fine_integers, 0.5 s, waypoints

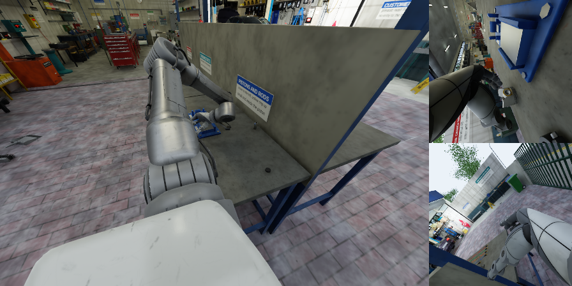R 582 37 498, 32 92 -22, 93 -35 -11, 104, tips 9 -10 133, 25 112 135, 7 113 135, -11 113 131. L 166 735 72, -82 -7 -57, 8 -100 0, 85, tips 10 -1 134, 25 -102 136, 6 -101 135, -11 -43 71. Base. Head 71 40. Camera 81 83 536, 24 72 -65, 95 -32 0
58176,3735,49786,-16797,-10608,-12401,10370,876,-996,13308,2491,11226,13492,654,11269,13534,-1140,11309,13134,16601,73474,7200,27497,1128,-14329,8458,1046,-70,13351,2533,-10173,13562,646,-10122,13529,-1068,-4313,7135,0,0,0,12437,7057

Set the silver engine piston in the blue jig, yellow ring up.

58171,3750,49788,-16786,-10604,-12411,10370,877,-993,13308,2491,11222,13493,655,11266,13535,-1140,11305,13136,13840,77220,7328,27493,1128,-14328,8475,1001,-60,13343,2544,-10179,13482,643,-10139,13530,-1067,-4318,7184,1,-3,0,12424,7057
